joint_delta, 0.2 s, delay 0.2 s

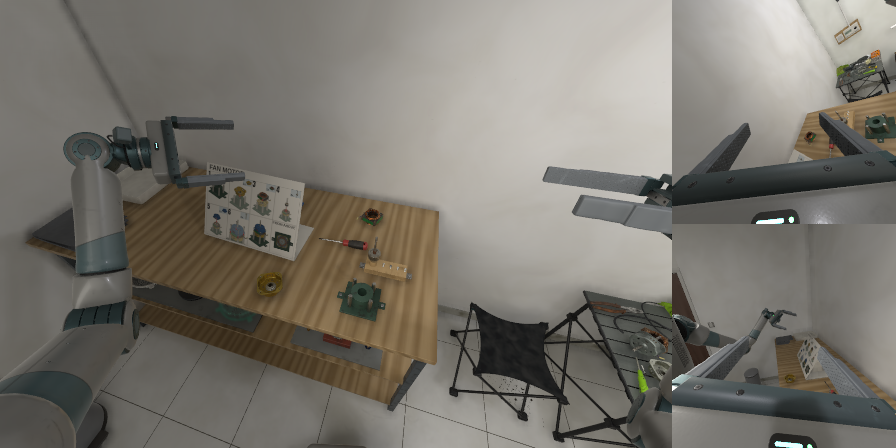R joints 21 39 36 125 -60 88 -4, 442 -311 1435, 35 93 -7, 89 -36 -27, 128. L joints 39 29 8 95 91 -84 107, 700 267 1343, 46 -87 -20, -79 -29 -55, 128. Torso joints 923. Base. Head 2 44. Camera 137 2 1652, 72 2 -70, 3 -100 0

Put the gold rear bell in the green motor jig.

L499526379512359620281500
